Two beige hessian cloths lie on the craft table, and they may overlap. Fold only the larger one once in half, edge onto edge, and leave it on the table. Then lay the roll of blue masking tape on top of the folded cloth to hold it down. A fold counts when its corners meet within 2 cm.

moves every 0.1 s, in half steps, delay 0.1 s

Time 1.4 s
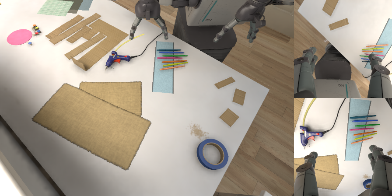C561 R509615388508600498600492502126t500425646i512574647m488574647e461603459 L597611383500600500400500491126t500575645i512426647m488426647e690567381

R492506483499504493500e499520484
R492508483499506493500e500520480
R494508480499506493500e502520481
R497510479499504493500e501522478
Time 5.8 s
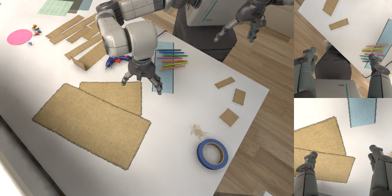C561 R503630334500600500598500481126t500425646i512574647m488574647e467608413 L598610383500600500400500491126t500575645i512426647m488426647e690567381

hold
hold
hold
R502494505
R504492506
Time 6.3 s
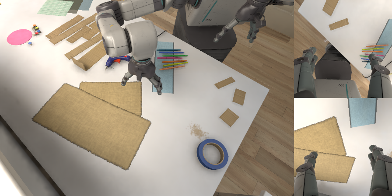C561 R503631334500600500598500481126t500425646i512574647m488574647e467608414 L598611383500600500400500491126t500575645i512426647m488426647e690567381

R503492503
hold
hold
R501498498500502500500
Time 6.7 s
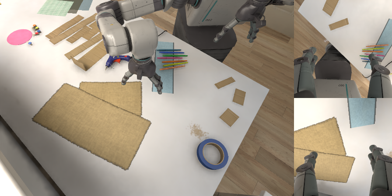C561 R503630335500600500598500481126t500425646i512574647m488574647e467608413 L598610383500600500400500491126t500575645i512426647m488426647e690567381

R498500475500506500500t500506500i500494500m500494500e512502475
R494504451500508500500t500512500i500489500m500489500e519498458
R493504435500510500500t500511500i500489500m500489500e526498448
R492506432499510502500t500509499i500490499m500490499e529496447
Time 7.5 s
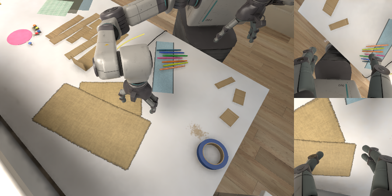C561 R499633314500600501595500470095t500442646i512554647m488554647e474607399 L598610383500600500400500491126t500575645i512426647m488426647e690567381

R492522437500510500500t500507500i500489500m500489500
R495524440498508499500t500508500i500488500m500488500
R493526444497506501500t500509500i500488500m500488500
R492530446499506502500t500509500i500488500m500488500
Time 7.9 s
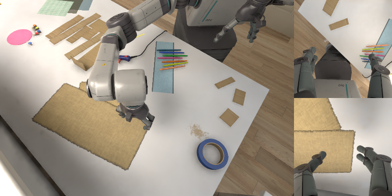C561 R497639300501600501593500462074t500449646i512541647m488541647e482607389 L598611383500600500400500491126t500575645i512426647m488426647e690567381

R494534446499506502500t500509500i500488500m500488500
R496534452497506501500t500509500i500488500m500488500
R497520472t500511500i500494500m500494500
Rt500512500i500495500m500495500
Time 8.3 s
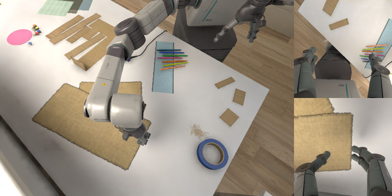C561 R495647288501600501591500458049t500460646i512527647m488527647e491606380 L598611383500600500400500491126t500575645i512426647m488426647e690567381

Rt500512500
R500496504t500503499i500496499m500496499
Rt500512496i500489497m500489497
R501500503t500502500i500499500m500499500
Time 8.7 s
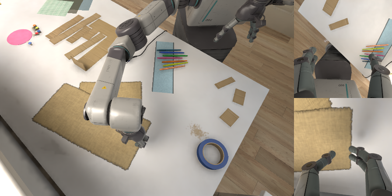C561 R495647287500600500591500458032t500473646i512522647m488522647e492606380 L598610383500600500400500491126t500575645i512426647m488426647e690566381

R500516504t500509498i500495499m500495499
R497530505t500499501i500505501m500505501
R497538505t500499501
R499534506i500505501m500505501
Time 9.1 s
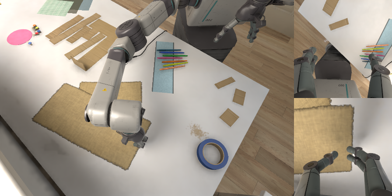C561 R494651287500600500591500458021t500479644i512517646m488517646e491608381 L598610383500600500400500491126t500575645i512426647m488426647e690567381

R500526504
R501518503
R501512503
hold
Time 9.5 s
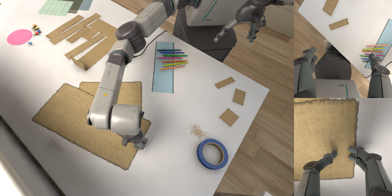C561 R494657287500600500591500458027t500477645i512521646m488521646e491610381 L598610383500600500400500491126t500575645i512426647m488426647e690566381

R501508503
hold
hold
hold
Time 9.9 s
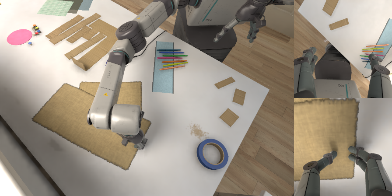C561 R494658287500600500591500458027t500477645i512521646m488521646e491610381 L598611383500600500400500491126t500575645i512426647m488426647e690567381

R501506503t500504500i500496500m500496500
R501504503
Rt500504500
Rt500504500i500496500m500496500
R503502503t500504501i500496501m500496501
hold
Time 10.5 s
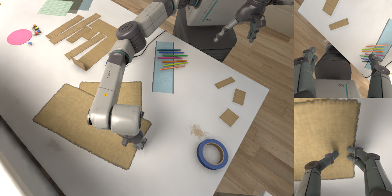C561 R494658287500600500591500458020t500481645i512518646m488517646e491610381 L598611383500600500400500491126t500575645i512426647m488426647e690567381

Rt500504500i500496500m500496500
Rt500505500i500494500m500495500
Rt500506500m500495500
Ri500494500m500495500
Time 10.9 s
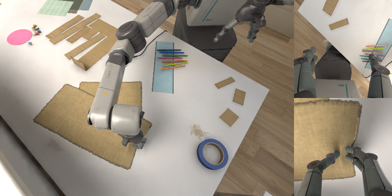C561 R494657287500600500591500458012t500484646i512514647m488513647e491610381 L598610383500600500400500491126t500575645i512426647m488426647e690567381

Rt500499500i500494500m500494500
Ri500493499m500494499
R501504503i500498499m500494500
Rm500495500
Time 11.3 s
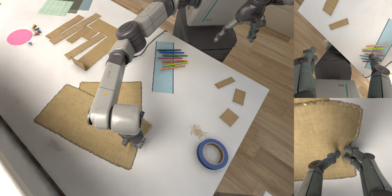C561 R494657287500600500591499458007t500485646i512510648m488507647e491610381 L598610383500600500400500491126t500575645i512426647m488426647e690567381

Rm500495500
Rt500504499i500496499m500498499
Rt500509497i500491497m500495497
R500504504t500515494i500487495m500491495
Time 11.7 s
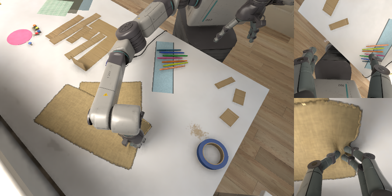C561 R494657287500600500591500458004t500485646i512510647m488503647e491610381 L598610383500600500400500491126t500575645i512426647m488426647e690567381

Rt500515494i500488495m500490495
Rm500490495
hold
hold
R487476509
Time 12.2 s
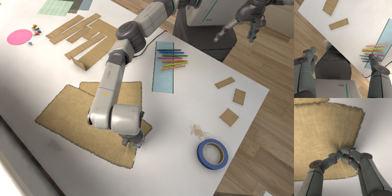C561 R494658287500600500591500458000t500490644i512503645m488502646e491611382 L598610383500600500400500491126t500575645i512426647m488426647e690567381

R473450516
R464430521m500489495
R458422525
R449422529499500497500
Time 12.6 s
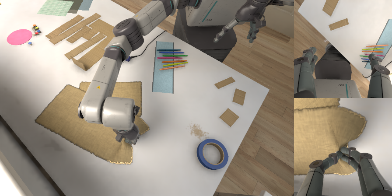C561 R489649290500600500591500458000t500490644i512503644m488502646e488607383 L598610383500600500400500491126t500575645i512426647m488426647e690567381

R440426534498502495500
R430428538496502489500i500493497
R424434540495500487500
R415446545493500486500
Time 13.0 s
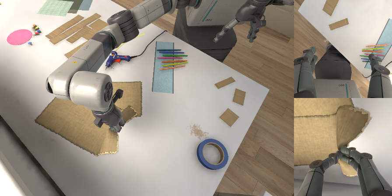C561 R476634296505600498590495457000t500490644i512502644m488502646e483601388 L598610383500600500400500491126t500575645i512426647m488426647e690567381

R410462547491500485500
R407486549492500483500
R404506550491500481500
R407524548489500482500
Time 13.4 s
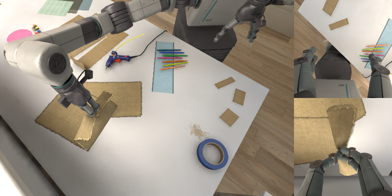C561 R456626306517598492589481458000t500490644i512502645m488502646e477597395 L598610383500600500400500491126t500575645i512426647m488426647e690567381

R413536546488500483500
R420548544486500487500
R430554542482500492500
R433556540480500495500
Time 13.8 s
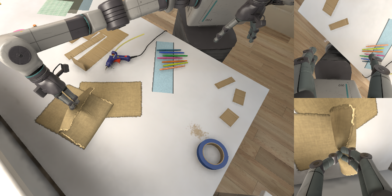C561 R437634315530594484585466461000t500490644i512502645m488502646e474598400 L598610383500600500400500491126t500575645i512426647m488426647e690567381

R433558540480498495500
R447548533482498496500
R455538530484500501500
R458530529487500505500
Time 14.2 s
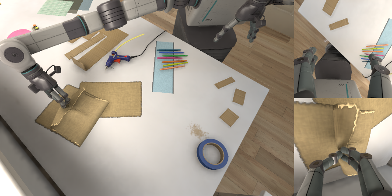C561 R422646322534589471584457467000t500490644i512502645m488502646e471602404 L598610383500600500400500491126t500575645i512426647m488426647e690567381

R464522525489500506500
R482510516491500505500
hold
R506496505
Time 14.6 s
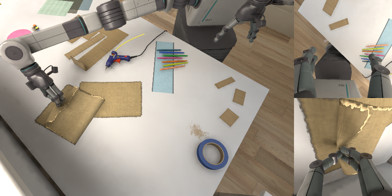C561 R414652326531588463585457471000t500490644i512502645m488502646e470604406 L598610383500600500400500491126t500575645i512426647m488426647e690567381

R506496505500502500500
hold
hold
hold
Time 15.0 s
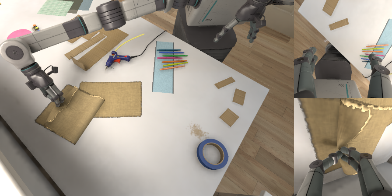C561 R414652326531588463585457470000t500490644i512502645m488502646e469604407 L598610383500600500400500491126t500575645i512426647m488426647e690567381

hold
Rt500509496i500496498m500493496
R506494507t500495499i500510501m500508500
R504492506t500480501i500525502m500523501
Rt500475502i500529502m500528501
R505494504i500524502m500525501
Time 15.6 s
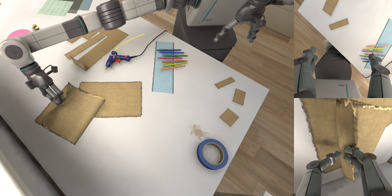C561 R413651326531588463585457470018t500480644i512516646m488514647e470604407 L598610383500600500400500491126t500575645i512426647m488426647e690567381

R504494506i500513500
R506494507
R506494507
R504494506
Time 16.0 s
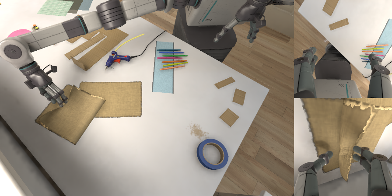C561 R413651326531588463585457470051t500465646i512533647m488533647e470603406 L598610383500600500400500491126t500575645i512426647m488426647e690567381

R504490506
R498474508502500505500
R491454514506502511500
R489436515509504515500
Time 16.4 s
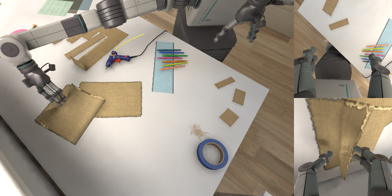C561 R411648327529589464586460469051t500465646i512534646m488533647e471600405 L598611383500600500400500491126t500575645i512426647m488426647e690567381

R493426515512506517500
R514422504513506519500
R536428494515504520500
R567458485511502514500
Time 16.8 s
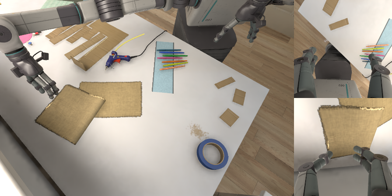C561 R411633328515595472589475463051t500465646i512534646m488533647e468596409 L598610383500600500400500491126t500575645i512426647m488426647e690567381

R592484477506502507500
R606498472505500503500
R606498472504500502500
R606498470502500501500
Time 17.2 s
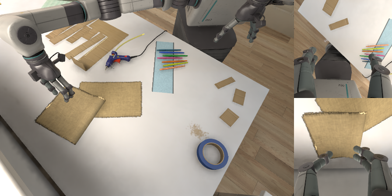C561 R430630322509597477590482461051t500465646i512534646m488534647e465600417 L598610383500600500400500491126t500575645i512426647m488426647e690567381

R604498471502500501500
R605498469504500502500
R602498470504500502500
R602498470504500502500
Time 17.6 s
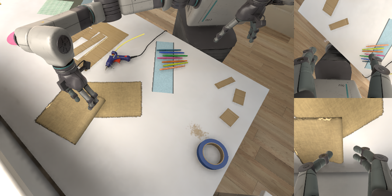C561 R452630315507598480590485460051t500465646i512534646m488534647e465601416 L598610383500600500400500491126t500575645i512426647m488426647e690567381

R604498471504500502500
R606498470503500503500
R602498470503500503500
R602498470504500502500
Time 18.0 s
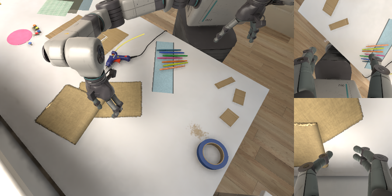C561 R475631308504598482591488459051t500465646i512534646m488534647e468603409 L598610383500600500400500491126t500575645i512426647m488426647e690567381

R604498471505502503500
R605498469505502504500
R605498469503500503500
R604498471503500503500
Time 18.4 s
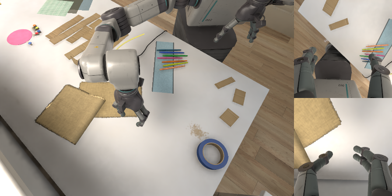C561 R496631301502599486590492458051t500465646i512534646m488534647e475605398 L598610383500600500400500491126t500575645i512426647m488426647e690567381

R601498472503500503500
R601498472504500502500
R602498470504500502500e563492441
R602498470503500503500
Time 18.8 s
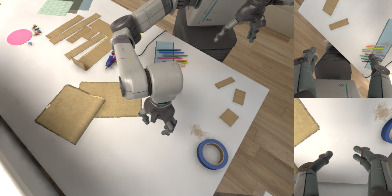C561 R519632294500599489591495458051t500465646i512534646m488534647e486606385 L598610383500600500400500491126t500575645i512426647m488426647e690567381

R601498472503502503500
R601504472503502503500
R604510471503500503500
R601518472
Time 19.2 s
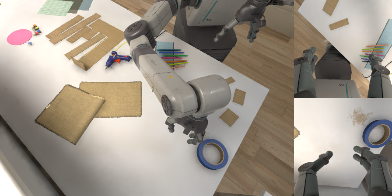C561 R541633287497600492590499457051t500465646i512534646m488534647e500604374 L598610383500600500400500491126t500575645i512426647m488426647e690567381

R593524475
R578530479500500500500
R560526484
R535514492
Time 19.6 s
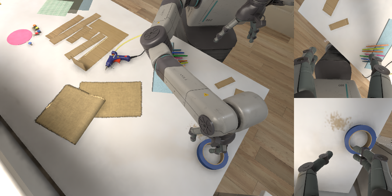C561 R559639281496600493590500457051t500465646i512534646m488534647e516604366 L598610383500600500400500491126t500575645i512426647m488426647e690566381

hold
hold
hold
hold
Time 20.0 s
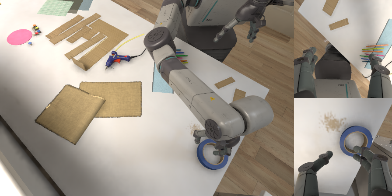C561 R562640280497600492590500457051t500465646i512534646m488534647e519604365 L598610383500600500400500491126t500575645i512426647m488426647e690566381

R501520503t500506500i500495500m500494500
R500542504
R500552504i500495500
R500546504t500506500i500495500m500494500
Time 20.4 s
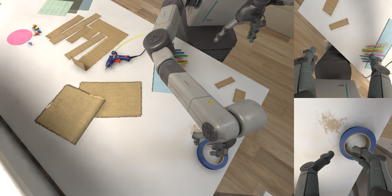C561 R562647280497600492590500457043t500470646i512530647m488529647e519607366 L598611383500600500400500491126t500575645i512426647m488426647e690567381

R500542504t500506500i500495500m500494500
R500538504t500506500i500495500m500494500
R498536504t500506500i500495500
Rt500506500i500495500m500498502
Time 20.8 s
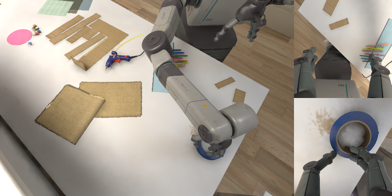C561 R562652280498599490590497457031t500476646i512525647m488522644e517610367 L598610383500600500400500491126t500575645i512426647m488426647e690566381

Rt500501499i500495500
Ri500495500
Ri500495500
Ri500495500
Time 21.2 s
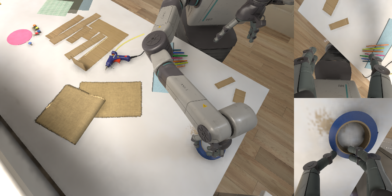C561 R563653280499599490590497457028t500475646i512519647m488522644e518611367 L598611383500600500400500491126t500575645i512426647m488426647e690567381

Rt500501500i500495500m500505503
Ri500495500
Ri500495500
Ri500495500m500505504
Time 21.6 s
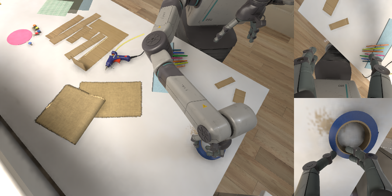C561 R563653280499599490590497457026t500475645i512514647m488522643e517611367 L598611383500600500400500491126t500575645i512426647m488426647e690567381

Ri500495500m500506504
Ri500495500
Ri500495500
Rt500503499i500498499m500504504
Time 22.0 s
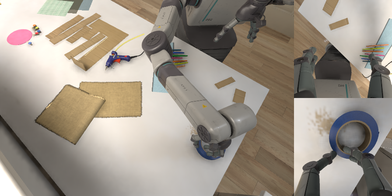C561 R562653280498599490590497457023t500475645i512508647m488523642e517611367 L598610383500600500400500491126t500575645i512426647m488426647e690567381

Rt500506498i500497498m500502503
hold
Rm500501504
Rt500505499
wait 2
R496508505t500504500i500502501m500502504
R496490505t500497500i500513502m500505504
R497472505t500490501i500525502m500508503
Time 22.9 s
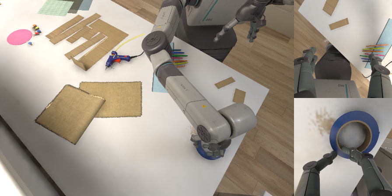C561 R562653280498600490590498457019t500478645i512505645m488524643e517611367 L598610383500600500400500491126t500575645i512426647m488426647e690567381

R500458509t500487501i500526501m500509502
R502456523i500519500
R498466537t500495500
R498476543
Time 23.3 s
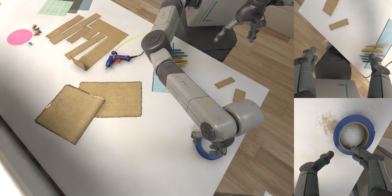C561 R562646282497600492590499457047t500467646i512530647m488532646e516608366 L598610383500600500400500491126t500575645i512426647m488426647e690566381

R499484539
R502492525
hold
R501498503
